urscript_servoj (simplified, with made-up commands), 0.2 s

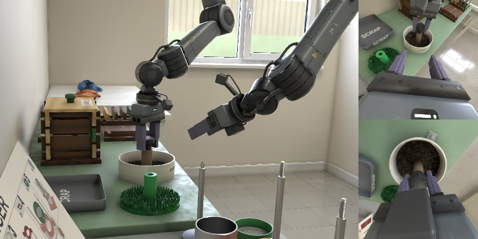R joints -18 -5 -37 80 35 -65 57, 221 -26 915, 0 0 -100, -81 -58 0, 44. L joints -50 9 7 93 -51 4 149, 110 141 992, 46 -70 -55, -83 -55 0, 60. Torso joints 771. Base. Camera 450 1147 1231, -26 -95 -20, -97 26 4
right: servoj([-0.3083, -0.0838, -0.6406, 1.3983, 0.6022, -1.1275, 0.9975])
right: rq_move(137)
left: servoj([-0.8657, 0.1516, 0.1270, 1.6269, -0.8886, 0.0691, 2.6035])
left: rq_move(92)
set_torso([0.771])
set_base([0.000, 0.000, 0.0000])

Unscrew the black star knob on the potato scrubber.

right: servoj([-0.3085, -0.0828, -0.6411, 1.3988, 0.6024, -1.1289, 0.9966])
right: rq_move(168)
